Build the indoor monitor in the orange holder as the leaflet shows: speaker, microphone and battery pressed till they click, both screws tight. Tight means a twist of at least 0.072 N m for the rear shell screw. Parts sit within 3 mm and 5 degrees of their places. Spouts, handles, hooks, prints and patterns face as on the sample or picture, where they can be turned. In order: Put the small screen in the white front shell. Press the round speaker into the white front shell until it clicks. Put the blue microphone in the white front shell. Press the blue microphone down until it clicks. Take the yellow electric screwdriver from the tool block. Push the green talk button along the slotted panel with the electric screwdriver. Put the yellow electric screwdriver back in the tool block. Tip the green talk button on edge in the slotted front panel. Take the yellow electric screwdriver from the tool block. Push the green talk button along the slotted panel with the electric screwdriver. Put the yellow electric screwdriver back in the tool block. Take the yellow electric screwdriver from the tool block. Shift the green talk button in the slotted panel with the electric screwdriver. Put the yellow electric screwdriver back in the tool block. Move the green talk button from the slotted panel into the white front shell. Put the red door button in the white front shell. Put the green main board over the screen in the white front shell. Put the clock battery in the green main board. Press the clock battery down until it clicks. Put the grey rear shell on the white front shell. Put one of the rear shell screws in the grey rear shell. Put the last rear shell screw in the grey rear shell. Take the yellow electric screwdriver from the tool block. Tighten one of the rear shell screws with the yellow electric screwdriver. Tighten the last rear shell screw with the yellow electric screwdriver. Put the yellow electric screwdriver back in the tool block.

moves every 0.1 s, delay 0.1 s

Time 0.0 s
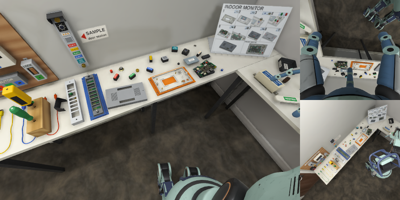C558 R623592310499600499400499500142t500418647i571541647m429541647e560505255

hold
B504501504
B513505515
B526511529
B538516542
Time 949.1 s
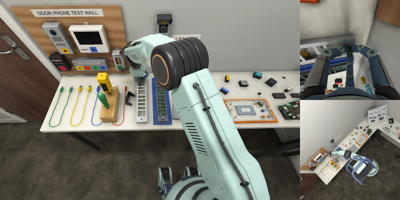C558 R487659388514596526547471583013t500486646i512507646m486507646e515553307

hold
R500498500
R500497500
R500497500
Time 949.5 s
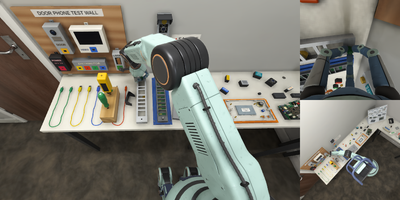C558 R487658388514596526547471583013t500486646i512507646m486507646e515553307

R500497500
hold
hold
hold
R500496500
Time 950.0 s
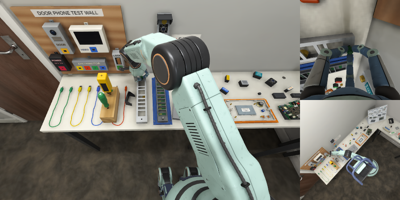C558 R487658388514596526547471583013t500486646i512507646m486507646e515553307

R500490500
R500482500
R503476499499498499500
R514475497497490496500
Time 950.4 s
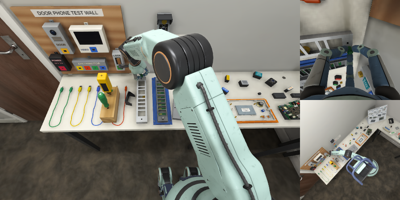C558 R487650388514596526545471584013t500486646i512507646m486507646e516549305

R526480495495481493500
R534487494493475491500
R539494493492472489500
R543498493491471489500
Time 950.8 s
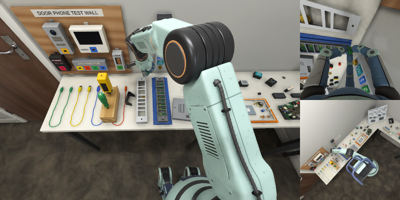C558 R501644385518596522510476596013t500486646i512507646m486507646e523541303

R546499493491471490500
R548499495491473491500
R550500496491475492500
R551501497492477493500
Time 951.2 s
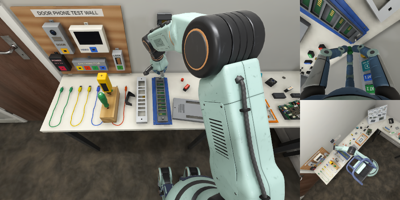C558 R522644382522596517468490594013t500486646i512507646m486507646e532536302

R552502497493478493500
R552502498493479493500
R552502498492480494500
R551502499491478494500
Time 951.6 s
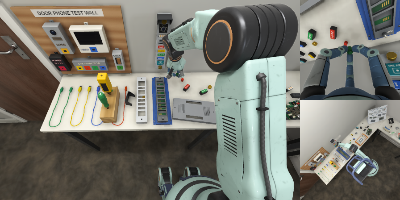C558 R542645381525596515442502582013t500486646i512507646m486507646e539534302

R552501501491476493500
R549501504490474493500
R544501507489473493500
R540501509489472494500
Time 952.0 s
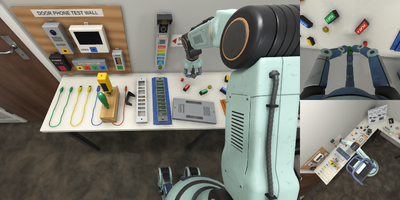C558 R566645382529595510415520549013t500486646i512507646m486507646e549536304

R537500511488471494500
R535501511488470494500
R532504511488472494500
R526511510491478495500
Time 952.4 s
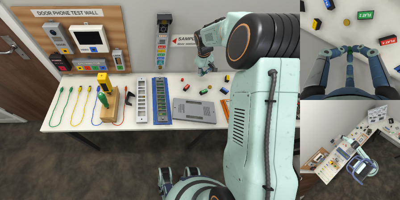C558 R582646386532594506405532504013t500486646i512507646m486507646e555542308

R518518507493484497500
R510517503496491498500
R503513501499496499500
R500507500
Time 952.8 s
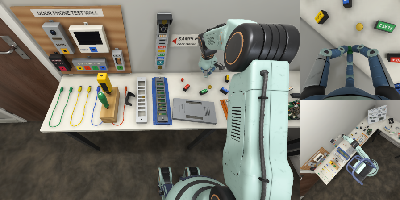C559 R587652388534594504407534487013t500486646i512507646m486507646e557547311

hold
hold
R499501500501500496500
R498504500502501491500
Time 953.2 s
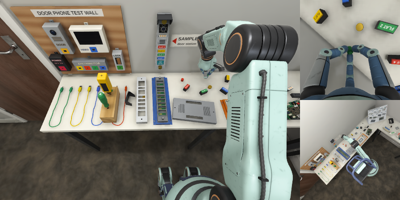C558 R587653388536593505408537487013t500486646i512507646m486507646e557548312

R497507500502501487500
R497508500502500484500
R497508500502500482500
R497508500503500482500
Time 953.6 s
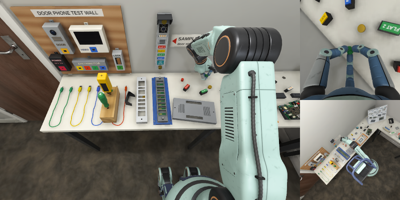C558 R586656388556582507418557489013t500486646i512507646m486507646e551552314

R498508500503500482500
R498509500503501483500
R497510501503500485500m507498497
R498512500502500487500
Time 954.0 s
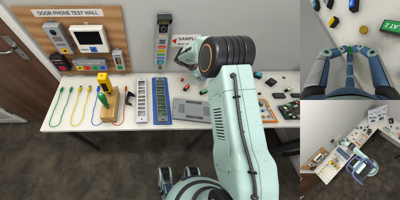C558 R586660388575566510435575491013t500486646i512507646m487508646e544559318

R499512500501500492500
R500510500
R500508499
R500507499
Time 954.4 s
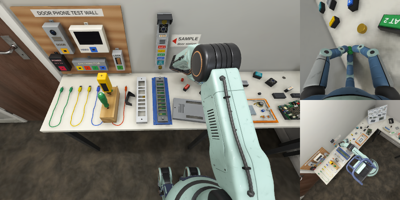C558 R586664388579560511440580492013t500486646i513507646m487508646e543565320

R500504500
hold
hold
Rt500503499i495497498m505498498
Rt500501499i498499499m502499499
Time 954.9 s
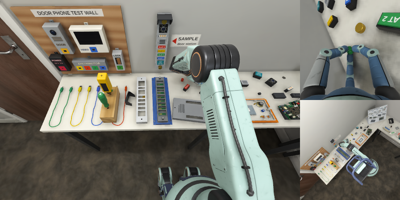C558 R586665388579560511440580492013t500486646i513507646m487508646e543566320

R499500500t500499500i501501500m499501500
Rt500497500i503502500m497502500
Rt500495500i504503500m496503500
Rt500493500i507504500m494503500
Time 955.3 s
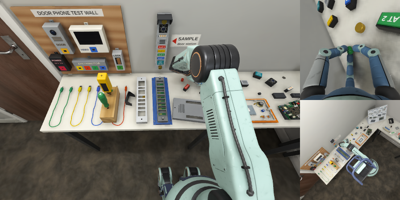C558 R586665388579560511440580492019t500483646i515509647m484510646e543566320

Rt500494500i505503500m496502500
Rm497502500
R500500500i503502500m498501500
Ri503503501m498501501
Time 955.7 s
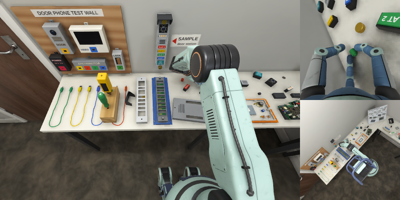C558 R586665388579560511440580492029t500477646i519510646m480511646e543565320

R499500500m498501501
R499499500
R499499500
Rm500501500
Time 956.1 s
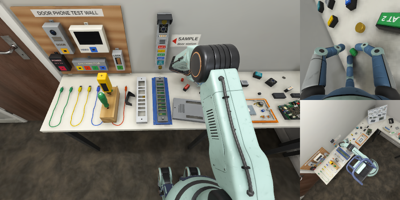C558 R585664388579560511440580492032t500477646i521512647m479512647e542565320

R499500500m501500500
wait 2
Ri500502500
hold
R500497500
R500493500
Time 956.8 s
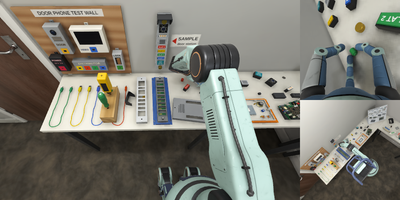C558 R585664388579560511440580492031t500477646i521512647m480512647e542565320

R500491500i499500500
R500490500i499499500
R501489500499500504500i499498500
R501489500499500508500
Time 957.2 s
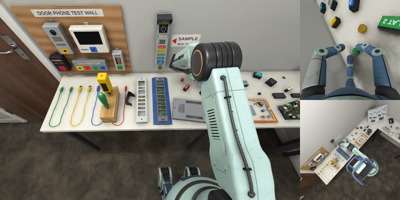C558 R585660388579561511440579492031t500477646i520513647m480512647e543561318

R502492500498500512500i500499500
R502496500497500515500
R503499500497500517500
R503499501498500518500
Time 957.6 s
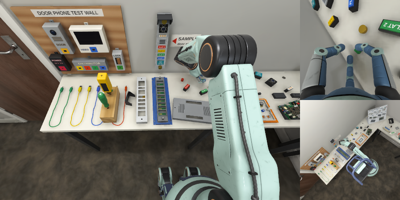C558 R585658388565575509426566490031t500477646i520512647m480512647e548554316

R503499501498500518500
R502498500497500518500
R502499500497500518500
R503499501498500518500
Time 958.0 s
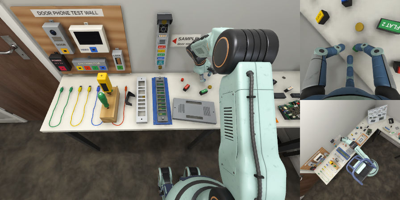C558 R586658388543590506411543488031t500477646i520512647m480512647e555551314

R503499501498500517500
R503499500497500517500
R503500500497500518500
R503500500497499518500
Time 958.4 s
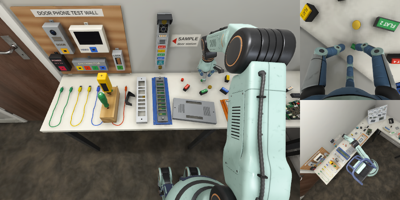C558 R586658388522597503403522487031t500477646i520512647m480512647e561551313

R503500500498499518500
R503501500498500518500
R503501501497500518500
R502501501497500518500
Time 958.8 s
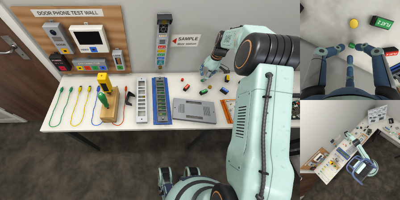C558 R586658388495600500401495487031t500477646i520512647m480512647e569555314

R502500501498500515500
R502500500499500512500
R501500499499500507500
hold
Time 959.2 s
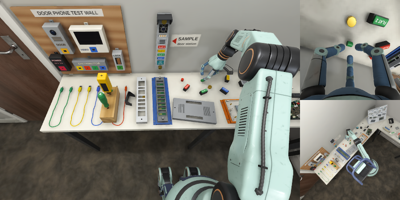C558 R587658389473596497405473487031t500477646i520512647m480512647e577563315

R500500500
hold
hold
R498502499500498499500
R497505498500495498500
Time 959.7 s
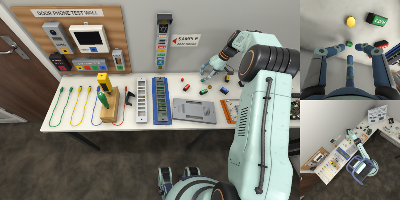C558 R586658388472596496405471486031t500477646i520512647m480512647e577564316

R496508499501495498500
R496510499501496498500
R498510499500497499500
R499509500
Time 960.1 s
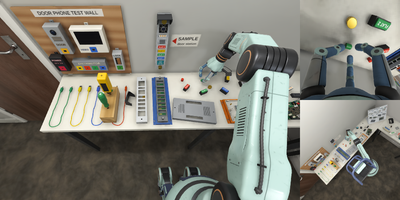C558 R585661388474596495406474480031t500477646i520512647m480512647e576564316

R500508500
R500507500
hold
hold
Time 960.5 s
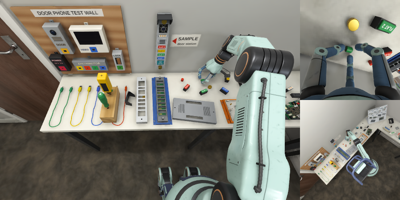C558 R585665388474596494406474480031t500477646i520512647m480512647e576566317

R500500500t500504501i496497500m505497500
hold
Rt500505500i495498500m505497500
Rt500506500i495498500m505497500
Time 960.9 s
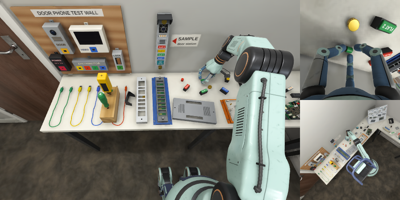C558 R585665388474596494406474480022t500481647i517509647m484509647e576566317

Rt500506500i495498500m505497500
Rt500503500i495497500m505497500
Rt500499499i495497500m501499499
Rt500503499i498498499m504497498
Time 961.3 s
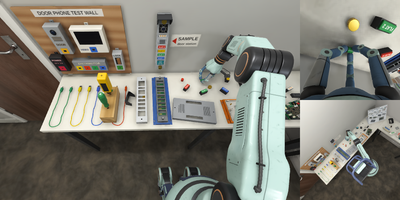C558 R585665388474596494406474480014t500485647i513508647m487508648e576566317

Rt500506498i496498497m506496497
Ri496498497
Rm506497497
hold
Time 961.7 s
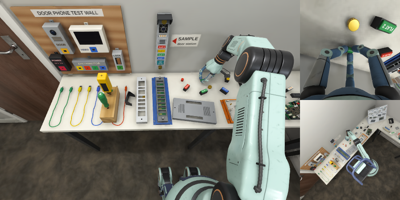C558 R585665388474596494406474480012t500486647i512507647m487508647e576566317

hold
R500497500
R500493500
R500489500500500498500
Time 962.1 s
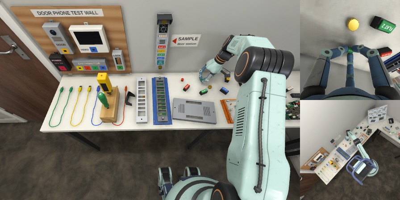C558 R585663388474596494406474480012t500486647i512507647m488508647e576566317

R500489500501500496500
R499492500502501491500
R498496500502501486500
R497498500502501483500
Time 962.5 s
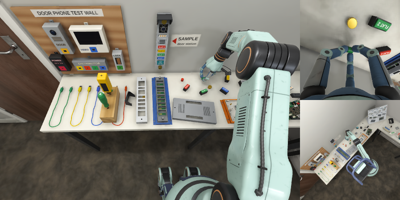C558 R585660388487599497403486480012t500486647i512507647m488508647e571559315

R498500500503501482500
R498501499503501482500
R497500500503501482500
R497500500503501482500
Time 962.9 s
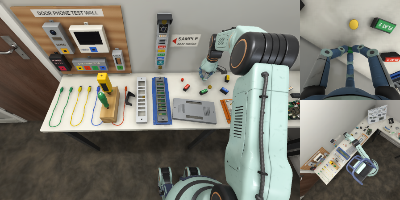C558 R585660388513599501403513482012t500486647i512507647m488508647e563553314

R498501500503501482500
R498502500503501482500
R498501500503501482500
R497501499503501482500
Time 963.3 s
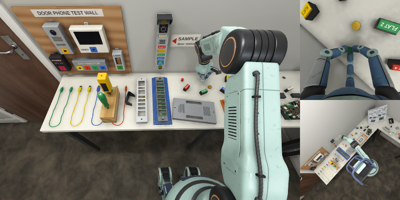C558 R585660388536593504408536483012t500486647i512507647m488508647e557552314

R498501499503501482500
R498502500503501482500
R498502500504501482500
R498502500504501482500
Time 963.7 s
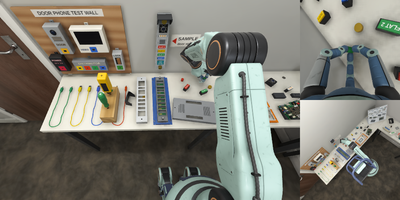C558 R585661388563578508423563487012t500486647i512507647m488508647e548555316

R499502500504501482500
R499503500504501482500
R498505500503501484500
R499508500502500489500
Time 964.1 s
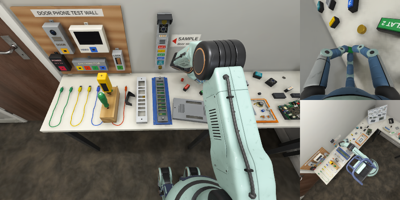C558 R585661388580559511442581492012t500486647i512507647m488508647e542563319

R500510499501500495500
R500509499501500498500
R500507500
R500504500i495498498m506497497
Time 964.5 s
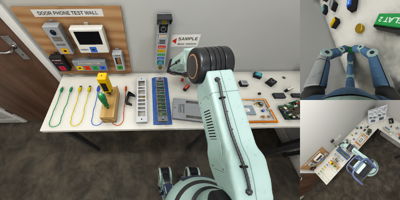C558 R585665388583554512446584493012t500486647i512507647m488508647e541568321

hold
R500500500
hold
hold
R500501500
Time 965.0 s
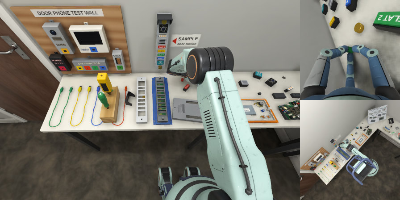C558 R585665388583554512446584493012t500486647i512507647m488508647e541568321

Rt500503499i497499499m505498498
Rt500501499i499500499m502500499
R499501500t500499500i501501500m499501500
Rt500497500i503502500m497502500
Rt500495500i504503500m495503500
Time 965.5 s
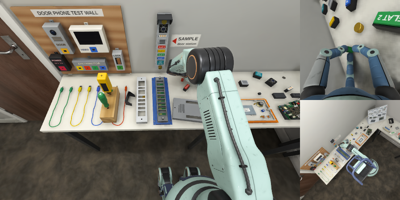C558 R584665388583554512446584493015t500484647i513507647m487508647e540568321

Rt500490499i510506500m490506500
Rt500492500i510507500m489507500
Rt500496500i510508501
Ri508507501m492507501
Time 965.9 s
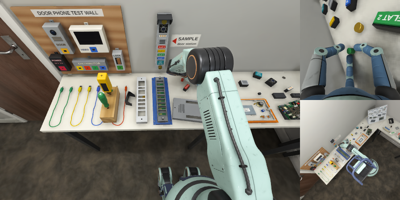C558 R584665388583554512446584493031t500475647i520509645m479510645e540568321

Ri507507502
Ri506507502
Ri505508502m496506502
R499502500i505508503m497506502
R498502499i504508503
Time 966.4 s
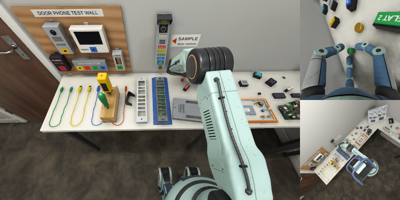C558 R584665388583554512446584493034t500475647i523511645m477512645e540568321

R498502499i504508503m498506503
R498502500i503509503m499506502
R498503500m500506502
Ri502509502
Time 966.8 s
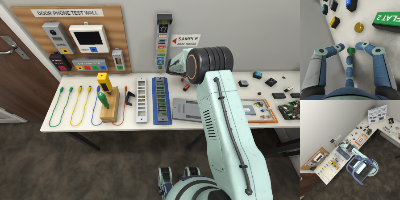C558 R584664388583554512446584493036t500475647i524511647m476512647e540568321

Ri501509502m501506501
hold
R499502500m502506501
R499499500i500510501
R498496499m502506501
R498492499i499508501m502504500
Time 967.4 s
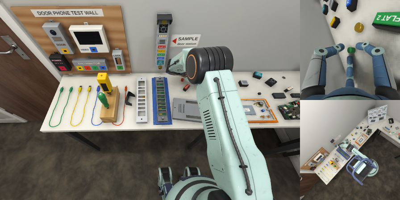C558 R583664388583554512446584493036t500475647i523514648m478515648e540567320

R498488500500500501500i500505500m501501499
R499486500499500505500i499497499m500496499
R501487500498500509500i499493499m500495499
R503492500498500513500i499493499
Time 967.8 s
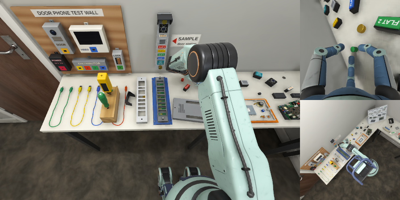C558 R583659387580559511442581492037t500475647i522518648m479515647e541560318

R503496501497500517500
R504497501497500518500
R504498501497500518500
R504499500497500518500
